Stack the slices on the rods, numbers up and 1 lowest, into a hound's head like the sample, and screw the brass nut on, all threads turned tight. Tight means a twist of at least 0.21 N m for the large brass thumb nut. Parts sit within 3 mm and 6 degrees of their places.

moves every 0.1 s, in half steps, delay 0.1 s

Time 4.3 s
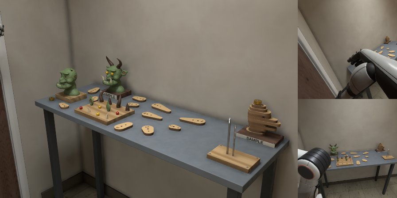C521 R290560690507555584599487500136t521485675i530648677m506649678r482650673l460647646e299531541

hold
Ri499500500m500498500
Ri497500500m500473498r500485502l500497502
Ri494500500m501437479r501441491l502469509
Ri493500499m502424446r502417458l509424494
Rm503448440r503433425l510416454
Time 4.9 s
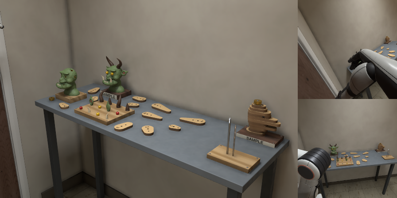C521 R290560690507555583599487500117t521484675i525648677m506597664r483604669l462623654e299531541

Rm502480459r501473439l505451435
Rm501496485r501495473l502488451
Rm500499492r501500497l500500484
Rm500500494r501500497l501500497
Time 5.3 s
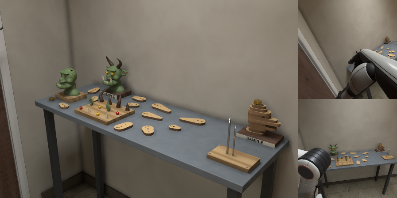C521 R290560690507555583599487500097t521484675i522643678m509562611r485557599l469555589e299531541

Rr500501495l501500497 B499498500
Rl500501496 B497492500
Rr500500497l500500498 B495483500
Rl500501499 B492474500
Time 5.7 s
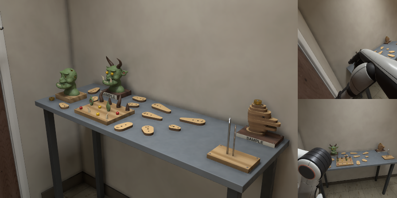C521 R291560689507555583599487500097t521484675i522643678m509562606r486557595l469555585e300531541

B490467500
B487460500
B485454500
B484448500
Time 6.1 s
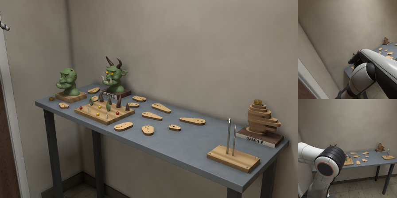C521 R307560677507555583599487500097t521484675i522643678m509562606r486557594l469556585e316531529

B482442501
B481439501
B480437500
B480435500
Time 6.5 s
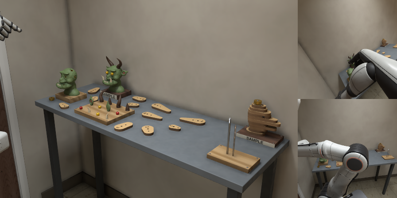C521 R326560663507555583599487500097t521484675i522643678m509562606r486557594l469556585e333531517

R500500500 B479433500
B479433500
B480436500
B481439500
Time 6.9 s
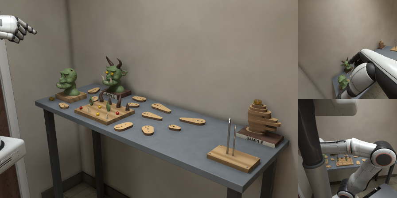C521 R350560644507555584599487500097t521484675i522643678m509562606r486557594l469556585e357531499

B482442500
B483446501
B485452501
B486458500
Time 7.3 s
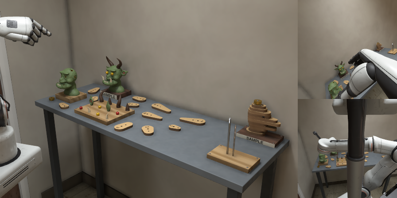C521 R373560628507555584599487501097t521484675i522643678m509562606r486557594l469556585e383531479

B489465500
R499500502 B491472500
B494480500
B497489500
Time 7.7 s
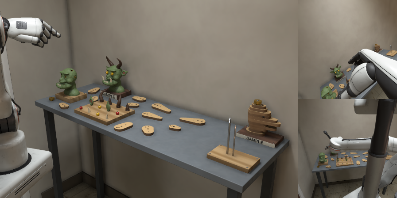C521 R384560620507555584599487500097t521484675i522643678m509562606r486557594l469556585e393531473

hold
hold
hold
hold
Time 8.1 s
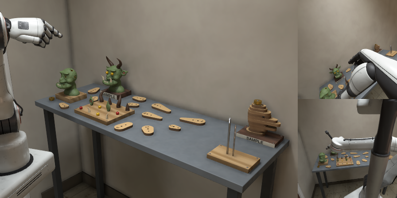C521 R384560619507555584599487500097t521484675i522643678m509562606r486557594l469556585e395531471

hold
R514504505497506501500t500504501i500497500
R528508509493512503500t500510501i500492500
R539512515491516503500t500514501i500492499
R548514519491520503500t500513500i500494498
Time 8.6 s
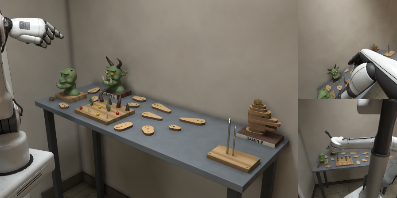C521 R389562621511557581599488495085t522492677i522635679m509562606r486557594l469556585e391529474

R564522520488528504500t500504501i500501500
R578530520484534506500t500515501i500486501m500500497r500500497l501500498
R593538520482538509500t500501500i500498500m500500499r500499500l501500500
R606544520480542511500t500511500i500489500m500500498r500500499l501500499
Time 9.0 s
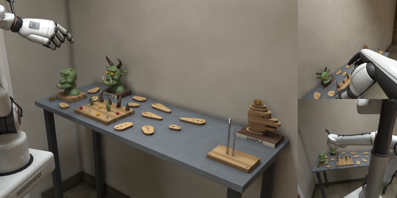C521 R401566624522565573597491479071t522503678i522630679m509562605r486557593l470556584e383525482

R610550513480542511500t500496499i500504499m500500502r500500502l500500501
R608554506482542512500
R606558498484540513500t500495499r500500501
R609562493484540513500
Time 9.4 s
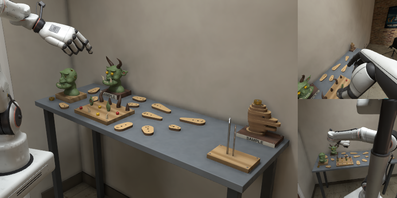C521 R428580626535578551586495448068t522505677i522627678m509562605r486557594l470556585e376520507

R607562486484538513500
R603564481485538514500
R602568476488536514500
R600570472490536515500
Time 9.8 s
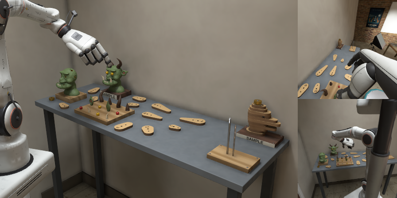C521 R448592623537587533571497429070t522504676i522628678m509562606r486557594l470556585e378521522

R594570466490534515500
R591572461490534515500
R588576457491532516500
R586576453494532515500
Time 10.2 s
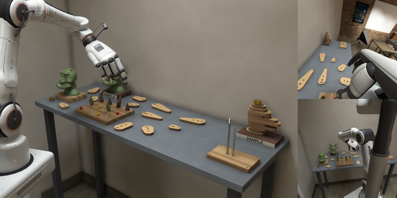C521 R471611614531594515548498412070t522504676i522628678m509562606r486557594l470556585e392528542

R581578446494530515500
R576578446496530517500
R569578446497528515500
R561574447498524513500
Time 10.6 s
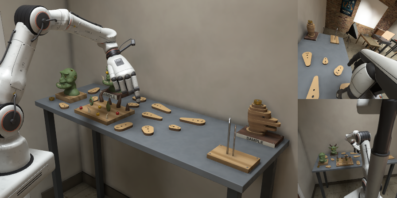C521 R489629603520598505526500403070t522504676i522628678m509562606r486557594l470556585e407537550

R544562457499518509500
R529548472499512504500
R519534484499506502500
R511524491
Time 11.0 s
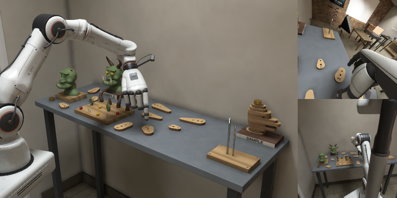C521 R497641595514599502514500401070t522504676i522628678m509562606r486557594l470556585e414542553

R503512495500502500500
R499502497
hold
hold
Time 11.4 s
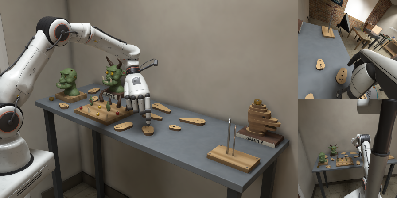C521 R499645594514599502512500401070t522504676i522628678m509562606r486557594l470556585e416544554

hold
hold
R496496499
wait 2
R499498497
hold
R499498497
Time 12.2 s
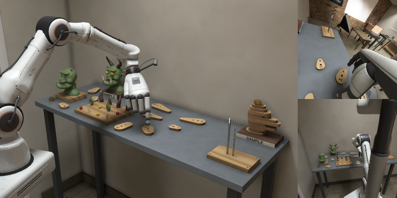C521 R498645594514599502512500401070t522504676i522628678m509562606r486557594l470556585e416544554

R501506488
R505514479498500499500
R507522476
R506526477
R501526484
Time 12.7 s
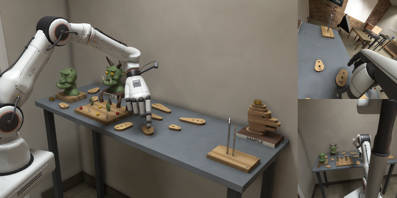C521 R500649590514599501512499401070t522504676i522628678m509562606r486557594l470556585e417544553

R501520491
R499510497
hold
hold
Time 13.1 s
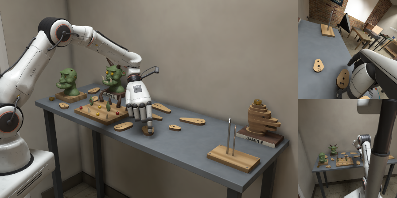C521 R500653588514599501512499401070t522504676i522628678m509562606r486557594l470556585e418545553

hold
hold
R498502499
R499508497
R498510496
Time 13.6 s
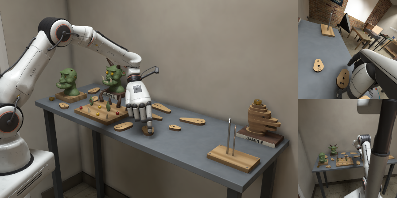C521 R500653589514599501512499401070t522504676i522628678m509562606r486557594l470556585e418545553

R497508498
R498508499
R498510499
R499510497
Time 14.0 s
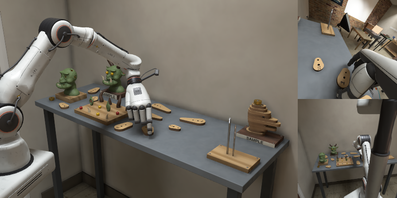C521 R500656588514599501512499401070t522504676i522628678m509562606r486557594l470556585e419546554

R498508499
R498508499
R498508499
R499498497
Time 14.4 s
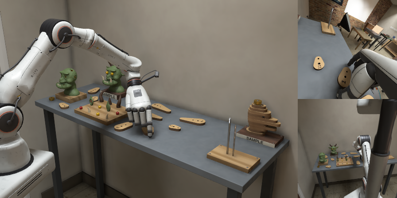C521 R500657589514599501512499401069t521505676i522628678m509562606r486557594l470556585e419546554

hold
R498498499
hold
hold
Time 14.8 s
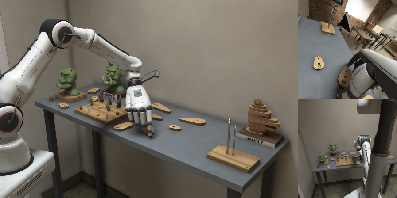C521 R500657588514599501512499401069t522504676i522628678m509562606r486557594l470556585e419546554

hold
R498498496t500506500i500495500
R497498493t500512500i500489500
Rt500514500i500487500
R499500494t499513500i499487500
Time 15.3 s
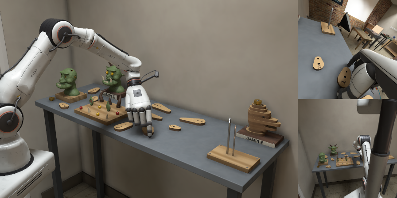C521 R500657588514599501512499401058t522512676i522620678m509562606r486557594l470556585e419546554

R499502497t499511500i499489500
Rt500502500i500498500m500500499r500500499
R498502499497498501500t500506500i501496500m500500496r500500496l501501497
Rm500499495r500500496l501501496
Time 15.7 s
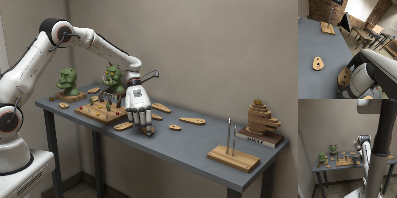C521 R500657588514599501512499401052t521515677i520615678m509562606r486557594l470556585e419546554

Rt500507500i501494500m500500495r500500496
Rt500507500i501493500m500500495r500500496l501501497
Rm500500496r500500496l501501497
Rm500500496r500501496l500501497
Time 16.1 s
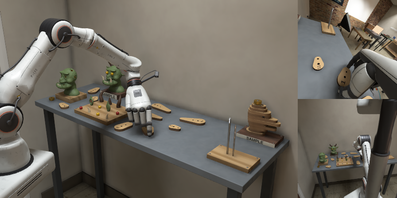C521 R500657588514599501513499401052t522515677i521615678m509562599r486557588l470557580e419546554

R497500498m500500496r500501496l500500497
R498486496m500501496l500501497
R499470497r499501497l500501497
R499452497499500497500
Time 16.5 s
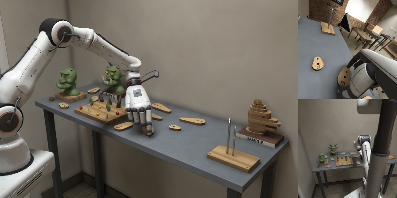C521 R500656587514599500513499401052t522515677i522615678m509562593r486558584l470558576e419545553

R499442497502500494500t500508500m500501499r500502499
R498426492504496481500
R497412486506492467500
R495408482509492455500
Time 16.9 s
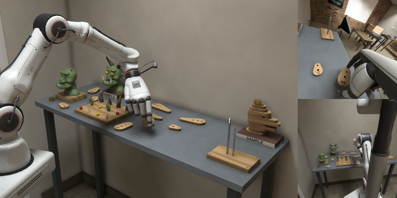C521 R501641586524597503515499401052t521515677i522615678m509563592r486560582l469559574e410536546

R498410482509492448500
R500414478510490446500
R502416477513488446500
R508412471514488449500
